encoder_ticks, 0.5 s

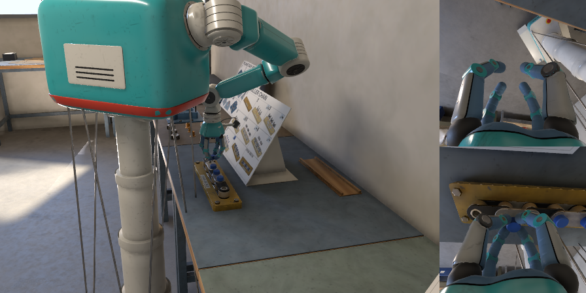R joints 65 33 -104 115 55 -66 -73, 270 -122 87, 0 -1 -100, -100 3 0, 15, tips 0 -12 122, 14 0 122, 0 17 123, -15 0 122. L joints 69 56 -102 121 -116 61 6, 321 231 137, -1 0 -100, 17 -99 0, 34, tips 0 23 123, 23 0 123, 0 -24 123, -24 0 123. Torso joints 668. Base. Camera -899 -743 597, 84 43 -34, 45 -89 -1
2788,2423,865,3356,2671,1293,1220,15,0,-12,122,14,0,122,0,17,123,-15,0,122,2831,2684,889,3421,729,2737,2116,34,0,23,123,23,0,123,0,-24,123,-24,0,123,668,0,0,2048

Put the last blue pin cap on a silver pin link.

2790,2394,865,3313,2686,1303,1185,1,0,8,109,-14,2,102,0,-15,100,13,2,103,2830,2684,890,3421,730,2737,2115,34,0,23,123,23,0,124,0,-24,123,-24,0,123,668,0,0,2048
